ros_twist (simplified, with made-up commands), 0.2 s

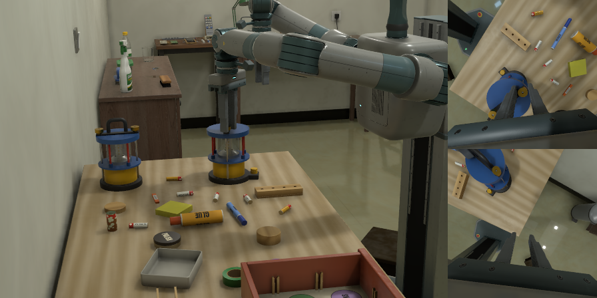R 383 -300 267, 0 0 -100, 16 -99 0, 35. L 580 -54 184, 0 0 -100, 79 61 0, 32. Base. Camera 1109 1728 688, -26 -92 -30, -96 28 -3

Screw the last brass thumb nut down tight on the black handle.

right_twist: {linear: {x: 0.000, y: 0.000, z: 0.000}, angular: {x: 0.00, y: 0.00, z: 0.00}}
right_gripper: {position: 0.035}
left_twist: {linear: {x: 0.002, y: 0.003, z: 0.001}, angular: {x: 0.00, y: 0.00, z: -0.50}}
left_gripper: {position: 0.032}
cmd_vel: {linear: {x: 0.000, y: 0.000}, angular: {z: 0.00}}
